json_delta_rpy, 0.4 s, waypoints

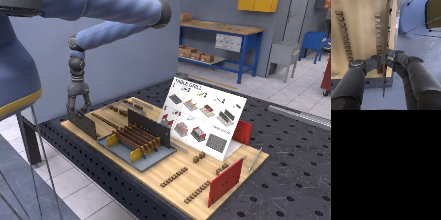R 551 49 115, -7 3 -100, -92 38 8, 0, tips 0 -10 176, 15 10 177, -15 10 178. Base. Camera -388 -810 725, 83 34 -44, 38 -92 2

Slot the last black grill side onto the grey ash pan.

{"arm": {"position": {"x": -4.2, "y": -13.0, "z": 36.7}, "thumb": {"thumb_x": 0.0, "thumb_y": 28.4, "thumb_z": -17.0}, "index": {"index_x": 0.0, "index_y": -21.6, "index_z": -11.3}, "middle": {"middle_x": 0.0, "middle_y": -23.9, "middle_z": -11.9}}}
